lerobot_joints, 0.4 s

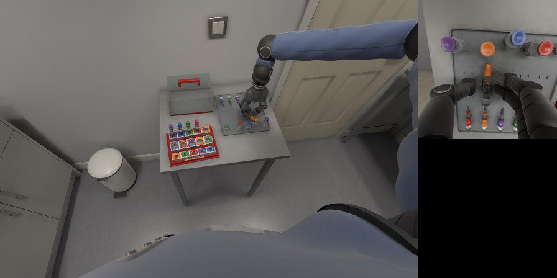R joints 84 46 -109 95 -67 -6 49, 752 -329 884, -1 0 -100, 1 100 0, 21, tips 0 -22 176, 15 21 178, -15 21 178. Torso joints 869. Base. Head -8 57. Camera 127 -17 1671, 53 -7 -84, -14 -99 0
{"j1.pos": 83.7, "j2.pos": 45.5, "j3.pos": -109.1, "j4.pos": 94.6, "j5.pos": -67.2, "j6.pos": -6.1, "j7.pos": 49.2, "grip.pos": 14, "thumb_x.pos": 0.0, "thumb_y.pos": -22.4, "thumb_z.pos": 176.3, "index_x.pos": 15.2, "index_y.pos": 20.8, "index_z.pos": 177.9, "middle_x.pos": -15.2, "middle_y.pos": 21.3, "middle_z.pos": 177.7, "t1.pos": 869.4, "forward.pos": 0.0, "left.pos": 0.0, "turn_left.pos": 0.0, "pan.pos": -8.1, "tilt.pos": 57.3}

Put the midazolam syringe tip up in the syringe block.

{"j1.pos": 83.2, "j2.pos": 45.4, "j3.pos": -109.1, "j4.pos": 94.1, "j5.pos": -66.7, "j6.pos": -6.4, "j7.pos": 48.9, "grip.pos": 13, "thumb_x.pos": 0.0, "thumb_y.pos": -22.0, "thumb_z.pos": 177.3, "index_x.pos": 15.2, "index_y.pos": 21.1, "index_z.pos": 177.5, "middle_x.pos": -15.2, "middle_y.pos": 20.7, "middle_z.pos": 178.7, "t1.pos": 869.5, "forward.pos": 0.0, "left.pos": 0.0, "turn_left.pos": 0.0, "pan.pos": -8.1, "tilt.pos": 57.1}
